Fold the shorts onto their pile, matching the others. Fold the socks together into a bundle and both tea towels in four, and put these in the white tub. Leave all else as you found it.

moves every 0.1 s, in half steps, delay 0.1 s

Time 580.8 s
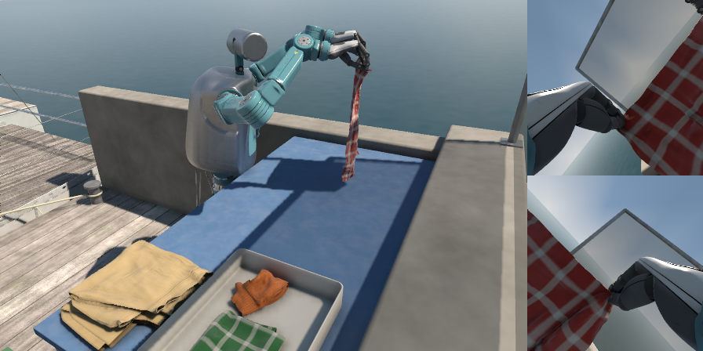C527 R584566578569571485571430499000t513543624i522547625m504545624e491590541 L598567646569571486437569535000t515457624i521451625m504455624e540569732

hold
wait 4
R504496507500498500500 L503496509
R509494519 L507494519
R516490532500498500500 L510490528498498499500
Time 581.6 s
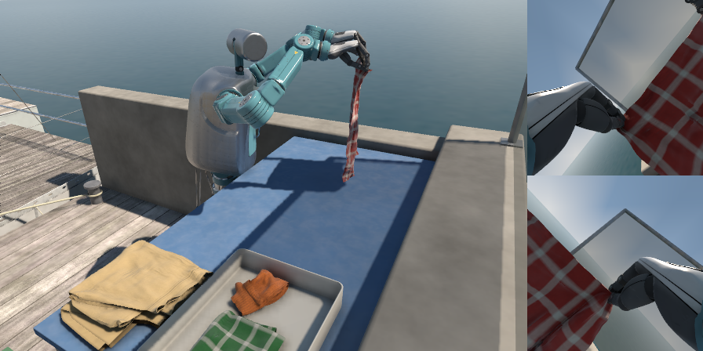C527 R585566578569571485571430499000t513543624i522547625m504545624e491589541 L598566646569571486437569535000t515457624i521451625m504455624e540569733

R518486539 L512488535498496499500
R519486541501498498500 L516486538498496499500
R519486541 L516486538498496499500
R519486541498498499500e525478522 L514486538498496499500
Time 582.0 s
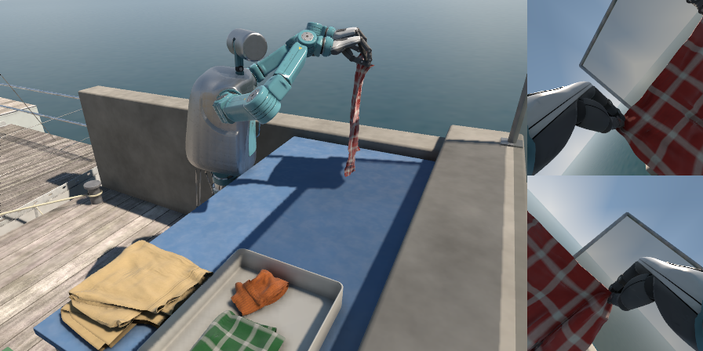C527 R589563587570570486571429500000t513543624i522547625m504545624e499586546 L601563654570570486436570532000t515457624i521451625m504455624e540569739

R520486539498498499500 L512486537498496499500
R515488534501498498500 L511486533498496499500
R512492524501498498500 L508490521
L505496510
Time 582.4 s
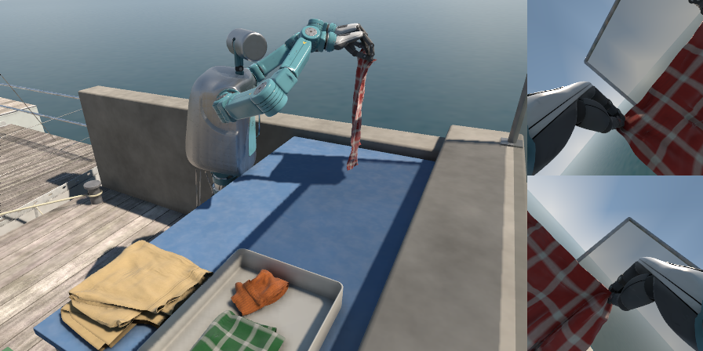C527 R592561595571570487570429501000t513543624i522547625m504545624e504582551 L604561662571570487436571529000t515457624i521451625m504455624e539570743

R501498502
hold
R500500500
L500500500
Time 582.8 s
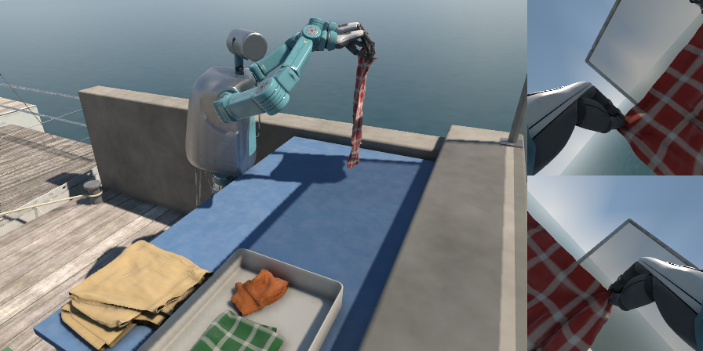C527 R593560596571569487570429502000t513543624i522547625m504545624e504582551 L604560662571570487436571529000t515457624i521451625m504455624e539570743

hold
hold
hold
B499499497
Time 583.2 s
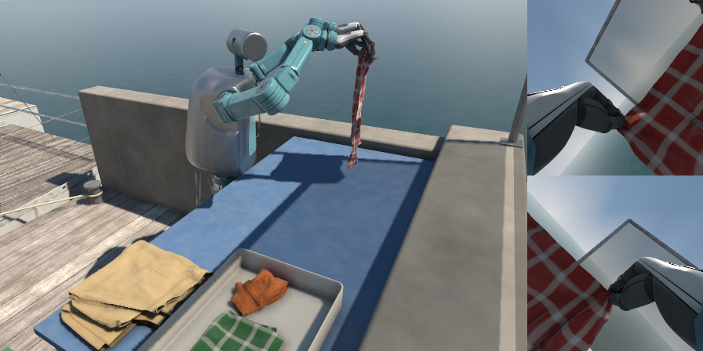C527 R593560596571569487570429502000t513543624i522547625m504545624e504582551 L604560662571570487436571529000t515457624i521451625m504455624e539570743

B498496489
B496493478
B494489466
B492486455
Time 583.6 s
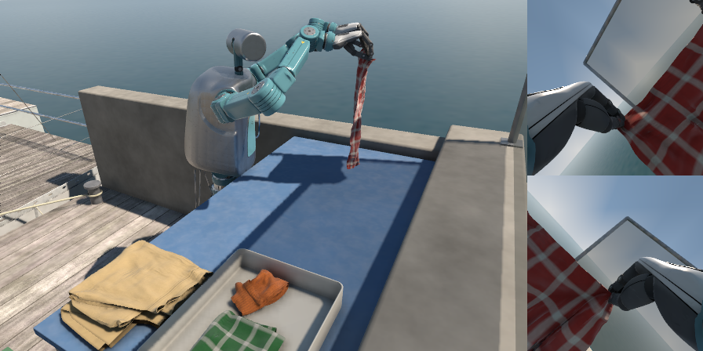C527 R589560590570569485570429499000t513543624i522547625m504545624e499582548 L603560656570570485437571531000t515457624i521451625m504455624e541570739

B490483446
B488481438
B487479432
B486478427
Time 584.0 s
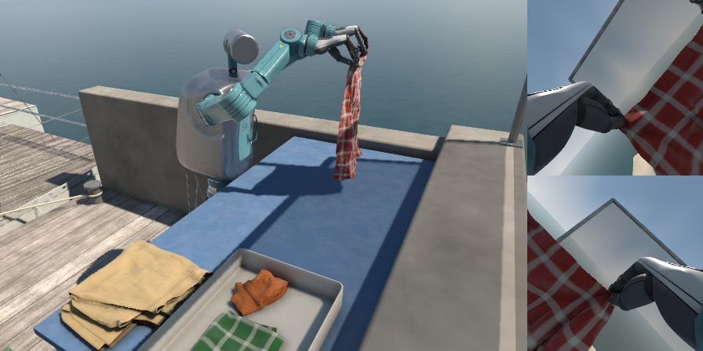C527 R565560557566569472569429486000t513543624i522548625m504545624e464582531 L591560619566570472443571543000t515457624i521451625m504455625e546570709

B485477424
B485476423
B485477425
B486478428
